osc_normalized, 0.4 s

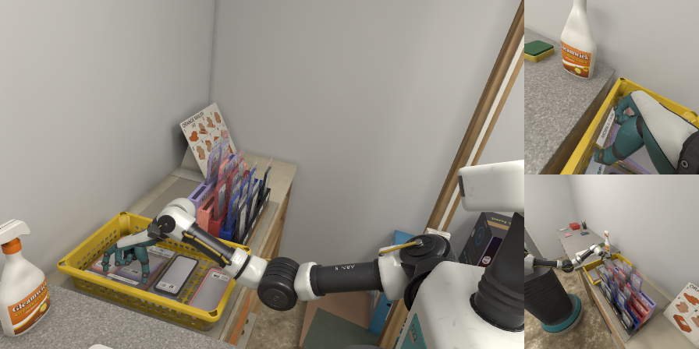R 699 -255 947, 4 33 -94, 100 -2 4, 66, tips 15 -6 123, 21 42 63, 4 109 125, -10 38 59, -21 38 54. Base. Camera 316 398 1650, 9 -89 -45, -98 -17 13

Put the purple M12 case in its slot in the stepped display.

[0.000, 0.000, 0.000, 0.000, 0.000, 0.000, -0.23, 0.003, 0.067, 0.004, 0.000, 0.000, 0.000, 0.000, 0.010, 0.003, 0.000, 0.000, 0.000, 0.000, 0.000, 0.000, 0.000, 0.000, 0.000]
